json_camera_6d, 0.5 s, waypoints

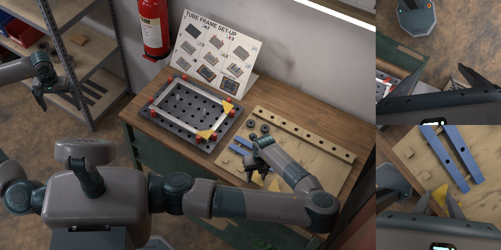R 282 220 1632, 2 56 83, 98 -16 8, 49. L -513 -72 1605, 2 57 82, -100 3 1, 128. Base. Camera 1510, -2 -56 -82
{"right": {"position": [0.282, 0.220, 1.632], "rotation": [-0.174, -0.812, 0.558, 0.984, -0.157, 0.079], "gripper": 0.049}, "left": {"position": [-0.513, -0.072, 1.605], "rotation": [0.018, 0.824, -0.567, -1.000, 0.026, 0.007], "gripper": 0.128}, "base": [0.000, 0.000, 0.000]}

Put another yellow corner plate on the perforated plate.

{"right": {"position": [0.281, 0.209, 1.617], "rotation": [-0.174, -0.810, 0.560, 0.984, -0.156, 0.081], "gripper": 0.039}, "left": {"position": [-0.513, -0.072, 1.605], "rotation": [0.018, 0.824, -0.566, -1.000, 0.027, 0.008], "gripper": 0.128}, "base": [0.000, 0.000, 0.000]}
